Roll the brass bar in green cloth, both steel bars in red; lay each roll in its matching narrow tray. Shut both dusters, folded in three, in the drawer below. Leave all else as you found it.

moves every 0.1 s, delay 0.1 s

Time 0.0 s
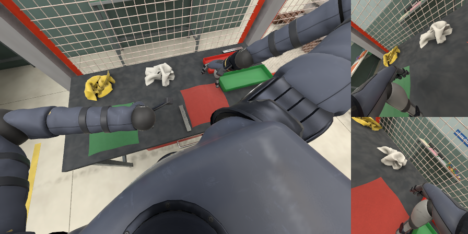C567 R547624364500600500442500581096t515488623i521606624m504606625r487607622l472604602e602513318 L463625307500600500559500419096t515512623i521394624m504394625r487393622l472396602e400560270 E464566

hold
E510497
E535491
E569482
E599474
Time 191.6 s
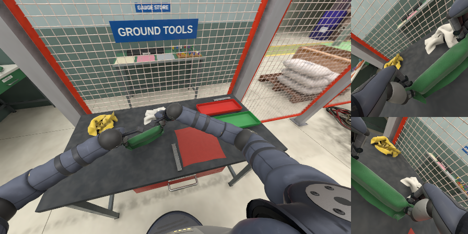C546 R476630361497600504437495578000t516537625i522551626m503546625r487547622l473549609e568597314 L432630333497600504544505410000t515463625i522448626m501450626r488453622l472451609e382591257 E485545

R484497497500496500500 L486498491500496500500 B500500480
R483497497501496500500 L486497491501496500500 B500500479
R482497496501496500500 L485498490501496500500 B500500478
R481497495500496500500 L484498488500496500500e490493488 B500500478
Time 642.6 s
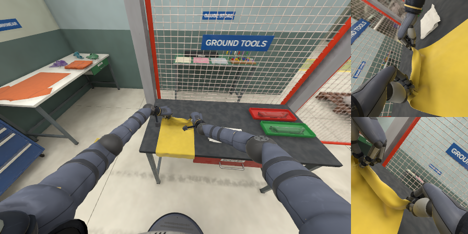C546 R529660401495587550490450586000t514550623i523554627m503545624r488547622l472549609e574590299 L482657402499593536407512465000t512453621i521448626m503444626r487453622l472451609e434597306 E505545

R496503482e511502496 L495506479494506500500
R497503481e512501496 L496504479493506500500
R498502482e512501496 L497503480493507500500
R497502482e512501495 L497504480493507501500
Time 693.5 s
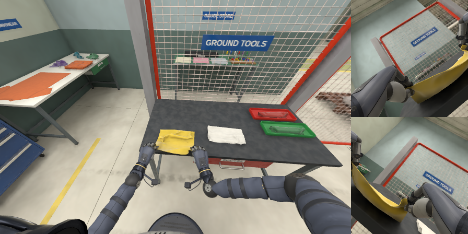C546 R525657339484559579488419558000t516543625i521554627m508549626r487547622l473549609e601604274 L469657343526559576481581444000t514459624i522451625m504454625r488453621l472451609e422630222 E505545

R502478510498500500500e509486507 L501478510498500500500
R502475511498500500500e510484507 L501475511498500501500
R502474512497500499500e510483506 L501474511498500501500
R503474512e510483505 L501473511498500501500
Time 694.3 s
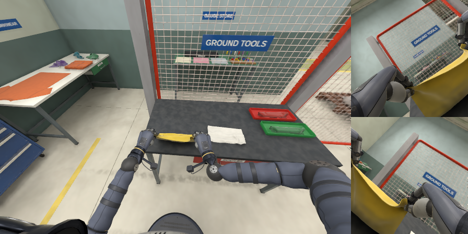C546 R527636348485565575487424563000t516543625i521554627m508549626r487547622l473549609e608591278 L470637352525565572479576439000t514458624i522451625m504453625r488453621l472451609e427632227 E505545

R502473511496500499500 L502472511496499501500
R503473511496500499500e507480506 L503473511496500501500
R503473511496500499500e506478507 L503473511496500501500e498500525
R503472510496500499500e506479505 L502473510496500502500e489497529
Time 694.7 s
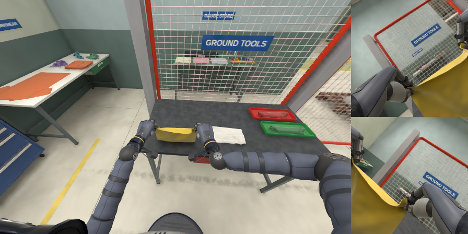C546 R528623354486570570486429569000t516543625i521554627m508549626r487547622l473549609e611581281 L471623358523570568478571434000t514458624i522451625m504453625r488453621l472451609e430633238 E505545

R503472509496500499500e506479504 L502472509496500502500e485496530
R502472507496500499500e506479504 L503472507496500501500e489495530
R502472505496500500500e505479503 L503472504496500501500e497496527
R504472503496500500500 L503471503496500501500e502496526
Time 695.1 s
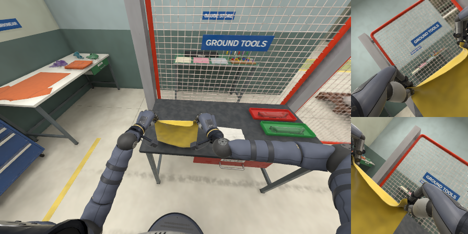C546 R529611357487574565485433573000t516543625i521554627m508549626r487547622l473549609e614572283 L472611361522575563476567429000t514458624i522451625m504453625r488453621l472451609e426631251 E505545

R504471502496500499500 L503471503496500501500
R503470502496500499500 L503471502496500501500
R502471502496500499500 L503471502496500502500
R502471502495500499500 L503471501496500502500
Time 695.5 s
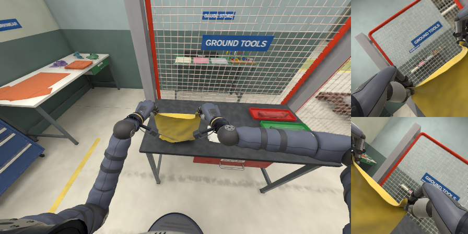C546 R530600358488578561485437576000t516543625i521554627m508549626r487547622l473549609e616565283 L473600361520578559476562426000t514458624i522451625m504453625r488453621l472451609e427630260 E505545

R503471501496500499500e504474500 L503471500496500501500
R503471498496500499500 L503471498497500501500
R502471493496500499500 L502470494497500501500e500485529
R502471489497500499500 L502470489496500501500e490481530
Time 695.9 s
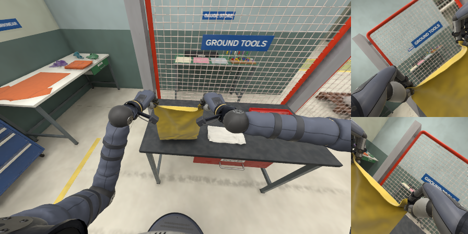C546 R532587357489582556484443580000t516543625i521554627m508549626r487547622l473549609e617554283 L475587361519582555474558423000t514458624i522450625m504453625r488453621l472451609e430625273 E505545

R502474486497500499500 L501474485496500501500e491482526
R501478483496500499500 L501479483496500502500
R500485478495500499500 L501485479496500502500
R501491475494500499500 L501491475495500502500
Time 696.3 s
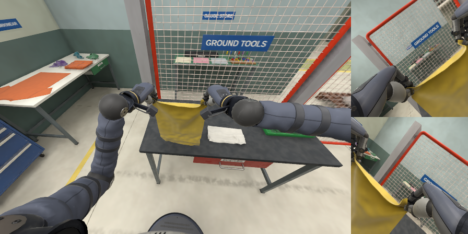C546 R532576348490586551483448584000t516543625i521554627m508549626r487547622l473549609e620545280 L475576352516585549473552419000t514457624i522450626m504453625r488453621l472451609e428617286 E505545

R500495474494500499500 L500495473494500502500
R499499473495500499500 L499498473495500502500
R498501478496500499500e501492497 L499501478496500501500
R498502484497500499500 L499502484497500501500
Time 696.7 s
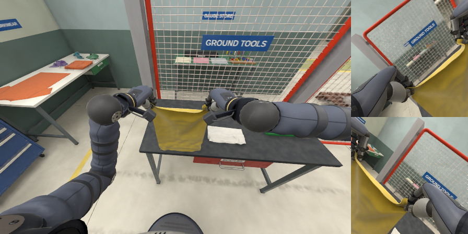C546 R532575337491589544482455587000t516543625i521554627m508549626r487547622l473549609e621542278 L475575341515589543472546415000t514457624i522450626m504453625r488453621l472451609e429616288 E505545

R499502492 L499502492
R500501498499500500500
L500500500499500500500
L500500500
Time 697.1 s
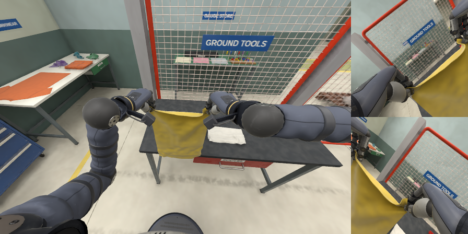C546 R532576335491590543482456588000t516543625i521554627m508549626r487547622l473549609e621541278 L475576339514590542472544415000t514457624i522450626m504453625r488453621l472451609e429616288 E505545

hold
hold
hold
hold
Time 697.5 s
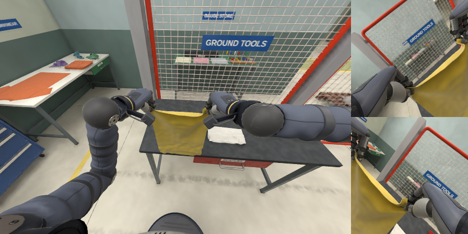C546 R532576335491590543482456588000t516543625i521554627m508549626r487547622l473549609e621541278 L475576339514590542472544415000t514457624i522450626m504453625r488453621l472451609e430616288 E505545

hold
hold
hold
hold
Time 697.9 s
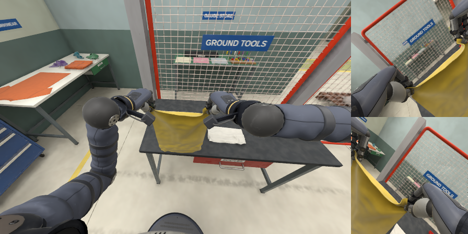C546 R532576335491590543482456588000t516543625i521554627m508549626r487547622l473549609e621541278 L475576339514590542472544415000t514457624i522450626m504453625r488453621l472451609e429616288 E505545

hold
hold
hold
hold
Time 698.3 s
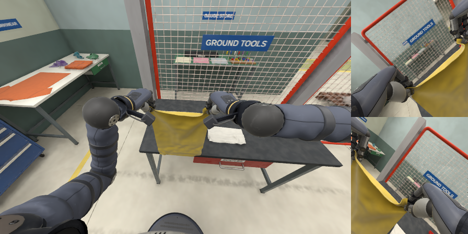C546 R532576335491590543482456588000t516543625i521554627m508549626r487547622l473549609e621541278 L475576339514590542472544415000t514457624i522450626m504453625r488453621l472451609e430616288 E505545

hold
hold
hold
hold
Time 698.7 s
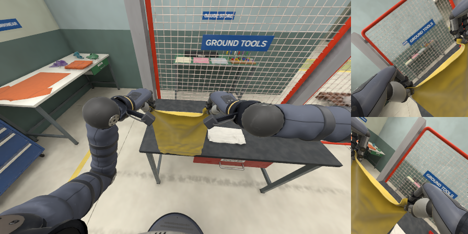C546 R532576335491590543482456588000t516543625i521554627m508549626r487547622l473549609e621541278 L475576339514590542472544415000t514457624i522450626m504453625r488453621l472451609e430616288 E505545

R500500497497500499500 L500500498497500501500
R499501495493500499500 L500500495494500502500
R499500495492500499500 L500500494492500503500e500489513
R499500495493500498500 L500500495492500503500e495488514
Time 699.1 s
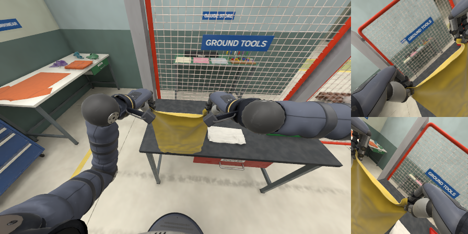C546 R532576333492593537482463591000t516543625i521554627m508549626r487547622l473549609e620540278 L475576337512592536471538412000t514457624i522450626m504453625r488453621l472451609e430614290 E505545

R499500496496500499500 L499500497e495492508
hold
L500500499
hold
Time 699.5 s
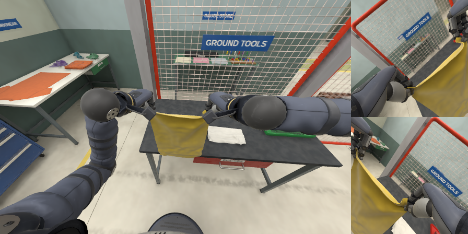C546 R532576332493594532481467593000t516543625i521554627m508549626r487547622l473549609e620539278 L474576336510594531470533410000t514457624i522450626m504453625r488453621l472451609e429611293 E505545

hold
hold
hold
R500501500
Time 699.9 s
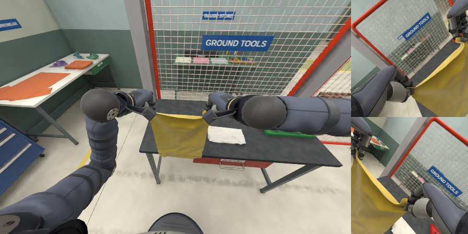C546 R532576332493594532481467593000t516543625i521554627m508549626r487547622l473549609e620539278 L474577336510594531470533410000t514457624i522450626m504453625r488453621l472451609e429611293 E505545

R500505500e500505500 L500505500e500505501
R500513500e500513500 L500513500e500514501
R500520500e500520500 L500521500e500520499
R500524500e500523501 L500525500e498524496
